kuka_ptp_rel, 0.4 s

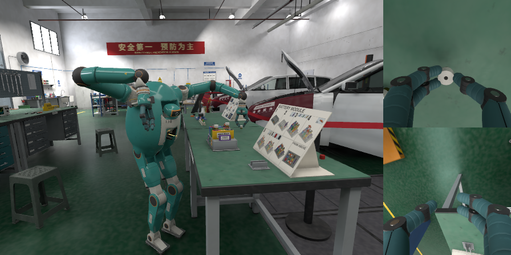R joints 72 112 -54 122 94 -77 -87, 395 -449 205, 28 -16 -95, -46 84 -28, 31, tips 0 -25 146, 12 24 147, -12 24 147. L joints 75 95 -80 88 -77 71 26, 427 526 55, 0 -1 -100, 95 30 -1, 17, tips 0 18 145, 12 -16 146, -12 -17 146. Torso joints 471. Base. Camera 1101 -1073 378, -58 79 -19, 81 59 -3

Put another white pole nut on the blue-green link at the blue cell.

R: GRIP(31.3)
L: PTP_REL {A1 1.31, A2 0.86, A3 1.14, A4 0.13, A5 0.35, A6 2.52, A7 -0.08}
L: GRIP(2.1)
L: SET_thumb({thumb_x 0.0, thumb_y 2.7, thumb_z 1.3})
L: SET_index({index_x 0.0, index_y -0.9, index_z 1.2})
L: SET_middle({middle_x 0.0, middle_y -1.2, middle_z 0.4})
